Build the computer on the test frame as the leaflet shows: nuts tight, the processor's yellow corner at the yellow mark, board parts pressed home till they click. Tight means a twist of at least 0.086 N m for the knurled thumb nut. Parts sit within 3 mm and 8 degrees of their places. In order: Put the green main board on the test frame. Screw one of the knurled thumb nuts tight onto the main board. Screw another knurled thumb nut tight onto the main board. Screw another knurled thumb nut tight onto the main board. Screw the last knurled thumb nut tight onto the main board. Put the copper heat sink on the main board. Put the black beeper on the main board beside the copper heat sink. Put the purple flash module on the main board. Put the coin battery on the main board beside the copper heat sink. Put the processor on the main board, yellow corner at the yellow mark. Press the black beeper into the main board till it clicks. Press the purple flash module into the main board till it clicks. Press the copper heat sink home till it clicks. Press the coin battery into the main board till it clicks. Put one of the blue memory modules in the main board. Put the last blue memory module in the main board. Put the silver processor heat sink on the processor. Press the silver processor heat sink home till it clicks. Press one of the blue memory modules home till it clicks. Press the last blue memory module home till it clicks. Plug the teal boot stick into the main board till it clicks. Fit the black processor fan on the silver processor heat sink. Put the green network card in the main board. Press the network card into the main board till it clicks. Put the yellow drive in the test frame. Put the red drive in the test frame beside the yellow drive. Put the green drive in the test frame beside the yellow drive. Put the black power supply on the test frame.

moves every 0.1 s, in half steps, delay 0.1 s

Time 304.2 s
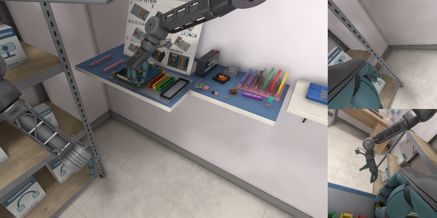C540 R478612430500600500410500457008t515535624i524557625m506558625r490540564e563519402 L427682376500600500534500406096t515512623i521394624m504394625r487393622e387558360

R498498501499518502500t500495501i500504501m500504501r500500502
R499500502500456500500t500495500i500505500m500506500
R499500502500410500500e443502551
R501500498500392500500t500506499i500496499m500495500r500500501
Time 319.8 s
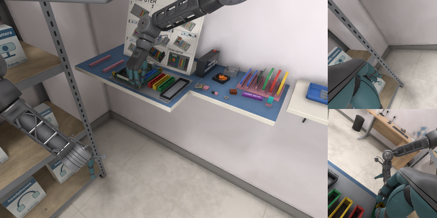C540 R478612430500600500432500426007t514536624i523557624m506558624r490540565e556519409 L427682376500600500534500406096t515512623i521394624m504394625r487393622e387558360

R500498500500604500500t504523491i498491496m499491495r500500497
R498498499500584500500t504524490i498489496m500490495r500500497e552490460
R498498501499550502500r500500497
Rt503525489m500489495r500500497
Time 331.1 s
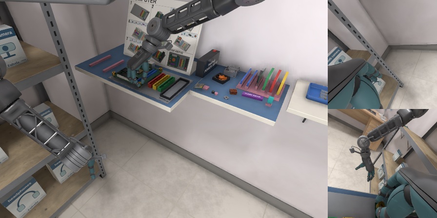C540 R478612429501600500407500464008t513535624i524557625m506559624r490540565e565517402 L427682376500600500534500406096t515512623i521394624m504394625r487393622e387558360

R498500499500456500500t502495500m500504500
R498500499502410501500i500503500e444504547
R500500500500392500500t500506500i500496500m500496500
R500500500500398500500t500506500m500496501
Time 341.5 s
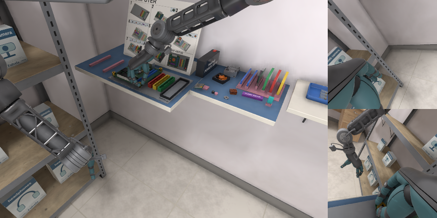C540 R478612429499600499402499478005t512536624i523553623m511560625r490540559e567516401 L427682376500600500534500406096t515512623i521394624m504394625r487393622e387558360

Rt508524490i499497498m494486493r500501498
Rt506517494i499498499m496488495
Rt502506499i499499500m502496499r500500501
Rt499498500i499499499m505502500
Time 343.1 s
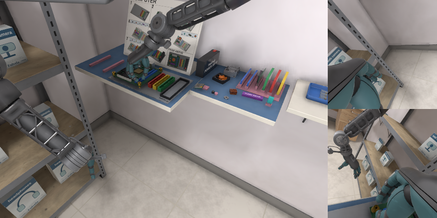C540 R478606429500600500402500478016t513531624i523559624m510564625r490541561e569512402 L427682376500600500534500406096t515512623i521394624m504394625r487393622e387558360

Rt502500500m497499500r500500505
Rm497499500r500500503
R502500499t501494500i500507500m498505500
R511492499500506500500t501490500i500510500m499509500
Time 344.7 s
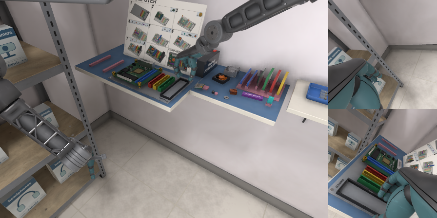C540 R530602425500600500429500571036t515521624i523572625m506572625r490540566e593495359 L427682376500600500534500406096t515512623i521394624m504394625r487393622e387558360

R603500492500558500500
R603500492500558500500
R601500492500556500500
R601506492500556500500
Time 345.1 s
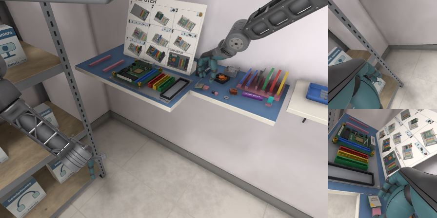C540 R551602423499600500463500593036t515521624i523572625m506572625r490540566e595489348 L427682376500600500534500406096t515512623i521394624m504394625r487393622e387558360

R601514494500558500500
R593524493500554500500
R582532495501548498500
R559530495501534498500
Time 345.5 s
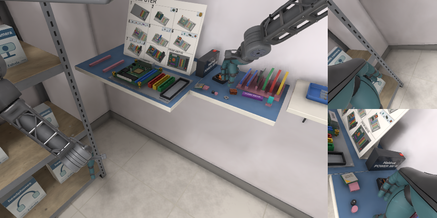C540 R571607421500600499500501600036t515521624i523572625m506572625r490540566e595488346 L427682376500600500534500406096t515512623i521394624m504394625r487393622e387558360

R536522497500522500500
R518510501500512500500
R506504502
hold
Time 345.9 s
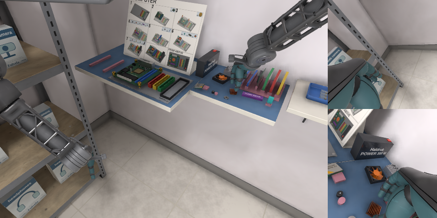C540 R576610421500600500511500599036t515521624i523572625m506572625r490540566e594489346 L427682376500600500534500406096t515512623i521394624m504394625r487393622e387558360

hold
R498512499
R496524499
R497532497
R499528498
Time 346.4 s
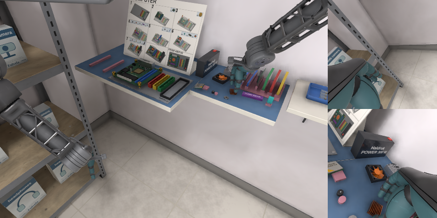C540 R575613421500600500511500599036t515521624i523572625m506572625r490540566e594493347 L427682376500600500534500406096t515512623i521394624m504394625r487393622e387558360

R500518500
hold
hold
Rt500506500i500497500m500495500
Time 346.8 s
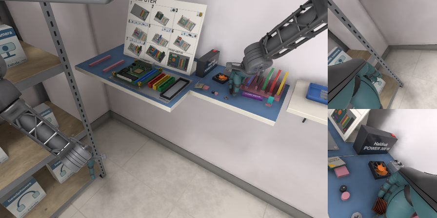C540 R575616421500600500511500599036t515521624i523572625m506572625r490540566e594495347 L427682376500600500534500406096t515512623i521394624m504394625r487393622e387558360

hold
Ri500497500m500495500
Rt500504500i500497500m500495500
Rt500504500i500497500m500495500
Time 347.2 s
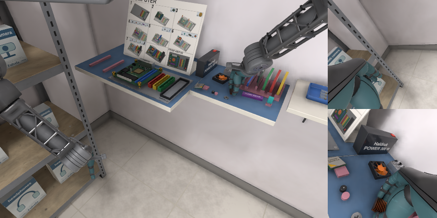C540 R575616421500600500511500599027t515527624i523569625m506567625r490540566e594495347 L427682376500600500534500406096t515512623i521394624m504394625r487393622e387558360

Rt500504500i500497501m500495500
Rt500499500i500497501m500501500
Rt500501499i500501500m500498499
Rt500510498i500497499m500495498
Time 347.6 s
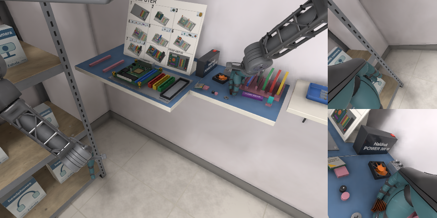C540 R575616421500600500511500599025t515526625i524566626m507566626r490540566e594495347 L427682376500600500534500406096t515512623i521394624m504394625r487393622e387558360

Rt501519495i499494498m499491497r500500497
Rt502523493i499490497m499489496
Rm499488496r500500497
R500498500i499489497m500488495r500500497
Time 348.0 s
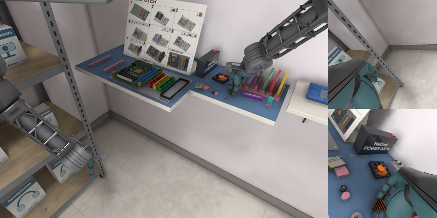C540 R575616421500600500511500599021t515530624i523566625m506565626r490540563e594495347 L427682376500600500534500406096t515512623i521394624m504394625r487393622e387558360

R500490500i499490497
R502478501r500500497
R502470501
R500468500r500501497
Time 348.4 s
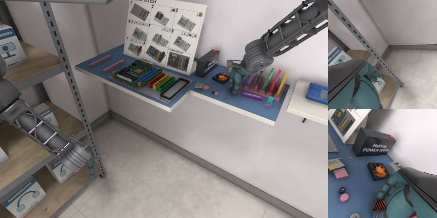C540 R575612421500600500511500599021t515529624i524566625m507564625r490540559e594492347 L427682376500600500534500406096t515512623i521394624m504394625r487393622e387558360

R500478500
hold
Rr500501498
hold
R498500499
R489494503500502500500
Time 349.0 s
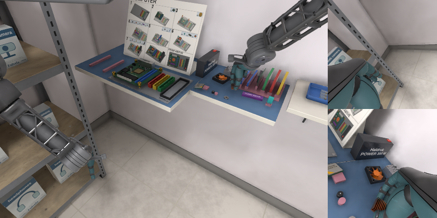C540 R575609421500600500511500599021t515529624i524566625m507564625r490542556e594489346 L427682376500600500534500406096t515512623i521394624m504394625r487393622e387558360

R475484508
R454470517500506500500
R434462524500508500500
R413466531500510500500
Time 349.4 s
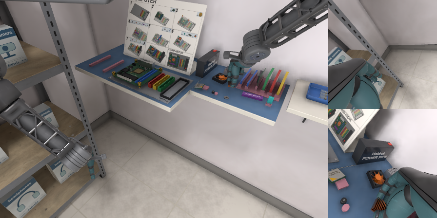C540 R569605423500600500514500599021t515529624i524565625m507564625r490542556e594489346 L427682376500600500534500406096t515512623i521394624m504394625r487393622e387558360

R400478534500510500500
R396488535500510500500e490554539
R396496535500510500500
R397498537500510500500
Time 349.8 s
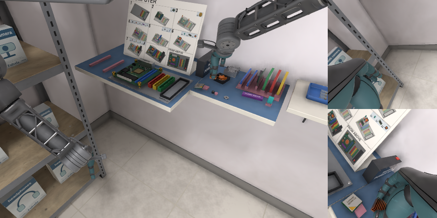C540 R548601430500600499521501598021t515529624i524565625m507564625r490542556e592500353 L427682376500600500534500406096t515512623i521394624m504394625r487393622e387558360

R396502535500512500500
R396500535500512500500
R398500535499512502500
R398500535499510502500e447574560
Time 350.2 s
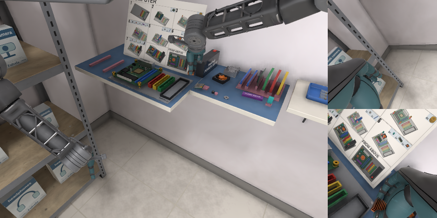C540 R527601437500600499529501596021t515529624i524565625m507564625r490542556e585517364 L427682376500600500534500406096t515512623i521394624m504394625r487393622e387558360

R398500535500510500500e438572564
R395500537500510500500e429570564
R396500535498512499500e422566560
R398500535500512500500e414558558
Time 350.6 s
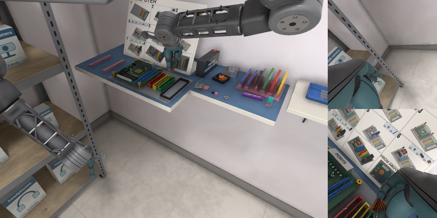C540 R505601445499600499536501593021t515529624i524565625m507564625r490542556e570531377 L427682376500600500534500406096t515512623i521394624m504394625r487393622e387559360

R398498535500512500500e410550557
R398500533500510500500e405544554
R396500535500510500500e402538551
R396500535500510500500e397530547
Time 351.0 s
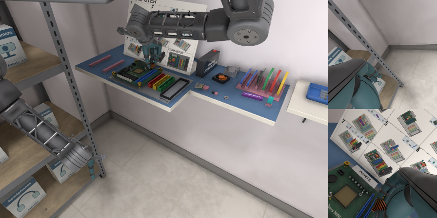C540 R484601452499600498544502590021t515529624i524565625m507564625r490542556e551541389 L427682376500600500534500406096t515512623i521394624m504394625r487393622e387558360

R398500535500510500500e395522545
R407506531499510502500e403514537
R421514525499510502500
R445524519500506500500
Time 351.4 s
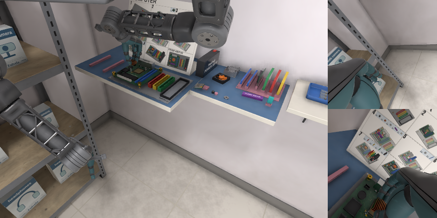C540 R464602459499600498550502586021t515529624i524565625m507564625r490542556e530544396 L427682376500600500534500406096t515512623i521394624m504394625r487393622e387558360

R466532512
R486530505
R496520501
R500510500
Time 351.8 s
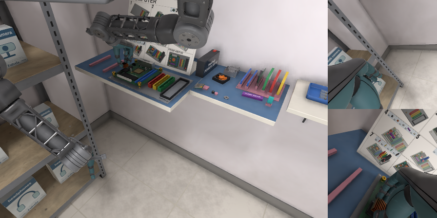C540 R457607461499600498552502585021t515529624i524565625m507564625r490542556e524545397 L427682376500600500534500406096t515512623i521394624m504394625r487393622e387558360

R500504500
R500500500500502500500
hold
R500500500
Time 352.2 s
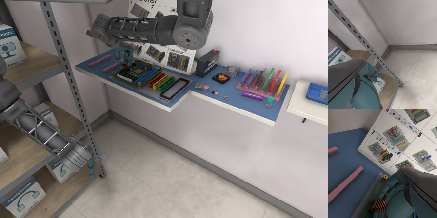C540 R457608462499600498553502585021t515529624i524565625m507564625r490542556e524545397 L427682376500600500534500406096t515512623i521394624m504394625r487393622e387558360

hold
R500504500
R500508500
R501514498
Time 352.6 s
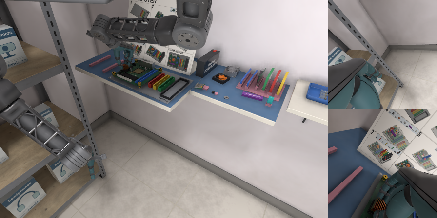C540 R457609462499600498553502585021t515529624i524565625m507564625r490542556e523545397 L427682376500600500534500406096t515512623i521394624m504394625r487393622e387558360

R501514498
R500510500
hold
hold
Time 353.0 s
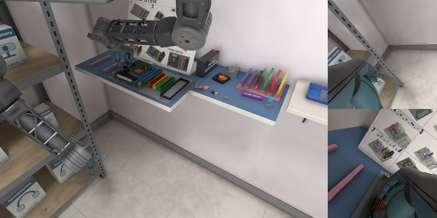C540 R457611462499600498553502585021t516529624i524566625m507564625r490542556e523546396 L427682376500600500534500406096t515512623i521394624m504394625r487393622e387558360

R498500499498498499500t501516495i499493498m499491497r500501500
Rt500506498i500498499m500497499
R500500500499500502500t500499500i500501500m500501500r500499500
Rt500497500i500503500m500503500r500499500
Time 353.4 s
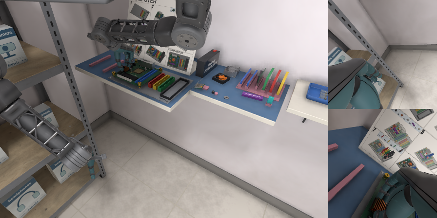C540 R457611462499600498552503585023t515528624i524566625m507565625r490543556e523546396 L427682376500600500534500406096t515512623i521394624m504394625r487393622e387558360

Rt500495500i500505500m500505500
R498500499t500494500i500506500m500505500r500499504
Rt500496500i500502500r500499506
Rt500499500r500500507
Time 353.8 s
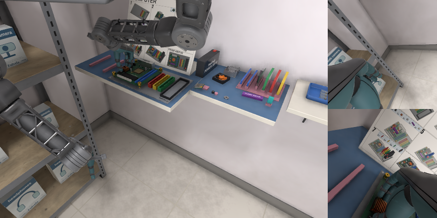C540 R457611461498600498552503585034t515522624i524572625m507571625r490541559e523546396 L427682376500600500534500406096t515512623i521394624m504394625r487393622e387558360

Rr500499506
hold
R500498500r500499503
R500490500
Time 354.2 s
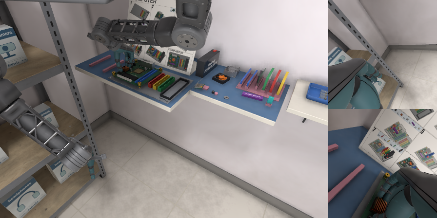C540 R457611461498600498552503585033t515523624i524571625m507571626r490540565e523546396 L427682376500600500534500406096t515512623i521394624m504394625r487393622e387558360

R502480501
R502470501
R500468500e508492510
R500478500
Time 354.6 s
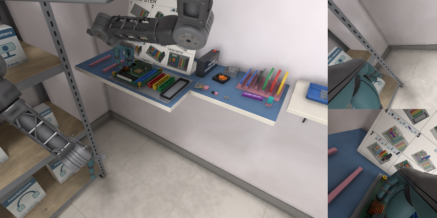C540 R457606461498600498552503585033t515523624i524571625m507571626r490540566e525545397 L427682376500600500534500406096t515512623i521394624m504394625r487393622e387558360

hold
hold
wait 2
Rt500496501i500505502m499496498
Rt499486502i497517503m498483486
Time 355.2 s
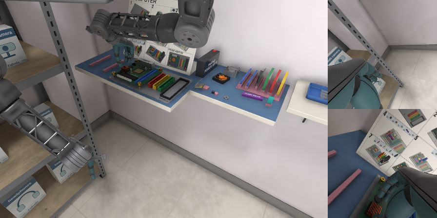C540 R457605461498600498552503585034t515522625i524572626m507571625r490540566e525545398 L427682376500600500534500406096t515512623i521394624m504394625r487393622e387558360

Rt500474500i494527500m499474469
Rt500471498i493528497m500477460
Rt501478497i494518496m501490468
Rm501498480
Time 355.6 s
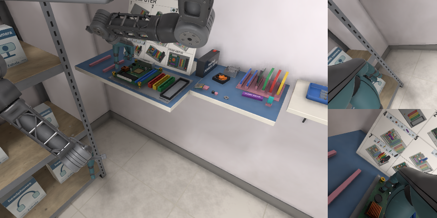C540 R457605461498600498552503585066t515492624i517603625m506543584r490540566e525545398 L427682376500600500534500406096t515512623i521394624m504394625r487393622e387558360

Rt500496499
Rm500500495
Rt500505501i500495501
R509494496t500511501i500489501
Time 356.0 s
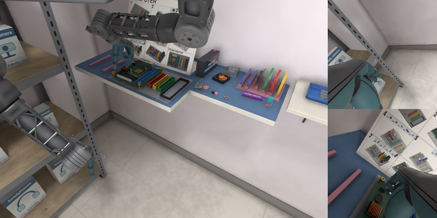C540 R457605461498600498552503585070t515489623i515604624m506544575r490540566e525545398 L427682376500600500534500406096t515512623i521394624m504394625r487393622e387558360

R523486490500498500500t500513501i500485500
R549474480t500511498i500487494
R570466471501496498500t500510493i500486486
R590470464501494498500t500512485i501488484e596486472
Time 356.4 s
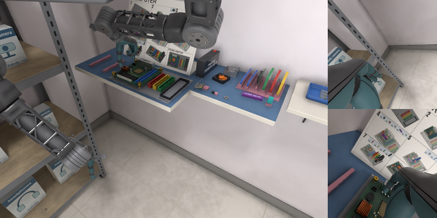C540 R466600458499600498551502586044t516505622i515584619m506544574r490540566e535544394 L427682376500600500534500406096t515512623i521394624m504394625r487393622e387558360

R599480460500494500500t500511485i501490489e605478462
R604492457500494500500t501512488i501490495e605474453
R604498457500494500500t501512495i501491499e601468446
R604500457501494498500t501508498i501495500e596462443
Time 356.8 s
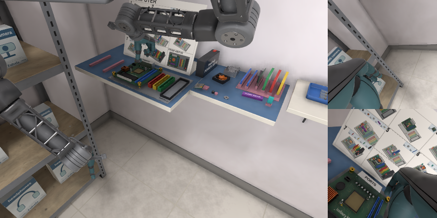C540 R487597449499600498547502588022t516520607i517571608m506544574r490540566e557539385 L427682376500600500534500406096t515512623i521394624m504394625r487393622e387558360

R604500457501494498500t501508500i501495500e592452440
R604502457500494500500t500503498i501493497m500500499r500500499e589444437
R604500457500494500500t500498500i500497500m501500500r500501500e583436435
R604500457500494500500t500501500e575430435
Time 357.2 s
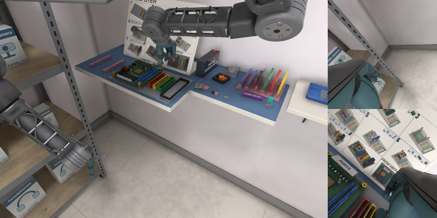C540 R509597440500600499543501590013t517526606i518564606m506544574r490540566e576527372 L427682376500600500534500406096t515512623i521394624m504394625r487393622e387558360

R604500457500494500500t500502501m500500501r500500501e569422435
R604508457500494500500t501511496i502490495m500500499r500500499e558420437
R604518457501494498500t500502500i500501500m499500500r500499500e547424440
R604536457502494499500i499502501e537430448
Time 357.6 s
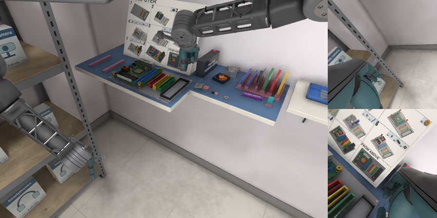C540 R531599431500600499539501592005t518532604i519560605m506543574r490540566e588511358 L427682376500600500534500406096t515512623i521394624m504394625r487393622e387558360

R602550457502494501500m500500501
R595558461500494500500
R581556466
R558544476500496500500
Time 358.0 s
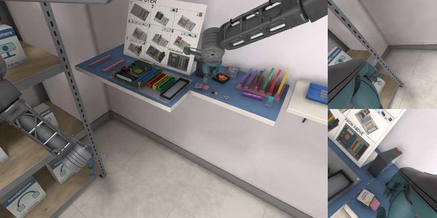C540 R550610422500600500535500594011t517529607i517565608m506543574r490540566e592502351 L427682376500600500534500406096t515512623i521394624m504394625r487393622e387558360

R535528484
R516512494
hold
hold
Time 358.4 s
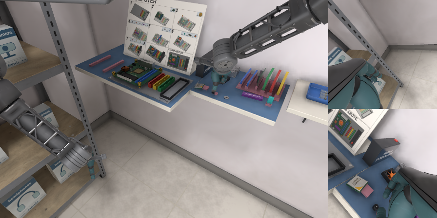C540 R555613420500600500534500594011t517529607i517565608m506543574r490540566e592501350 L427682376500600500534500406096t515512623i521394624m504394625r487393622e387558360

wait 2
R500514500
R500526500
R498532499
R500528500
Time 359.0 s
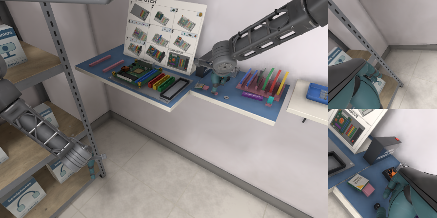C540 R555617420500600500534500594011t517529607i517565608m506543574r490540566e591505351 L427682376500600500534500406096t515512623i521394624m504394625r487393622e387558360

R500516500
hold
R500500500
Rt501505500i501495500
hold
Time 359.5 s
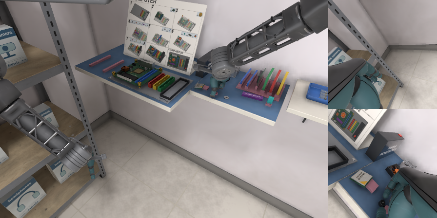C540 R555620420500600500534500594011t517529607i517565608m506543574r490540566e590506351 L427682376500600500534500406096t515512623i521394624m504394625r487393622e387558360

Ri501495500
Rt500502500i501495500
Ri500495500
Rt499501500i500495500
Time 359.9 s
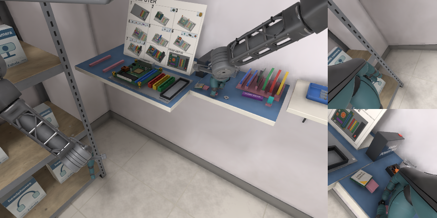C540 R555620420500600500534500594002t518534607i519559608m506543574r490540566e590506351 L427682376500600500534500406096t515512623i521394624m504394625r487393622e387558360

Rt500499499i500499499
Rt500501498i500498498m500500499r500501499
Rt501503498i501497498m500500497r500500497
hold
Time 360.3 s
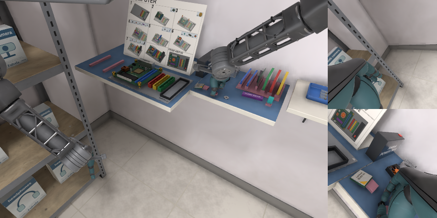C540 R555620420500600500534500594002t517534606i519557607m506543574r490540566e590506351 L427682376500600500534500406096t515512623i521394624m504394625r487393622e387558360

Ri501496499m500500497r500500497
R500496500t500503499m500500497r500500497
R500490500m500500497r500500497
R500486500t500504499i500496498m500500497r500500497
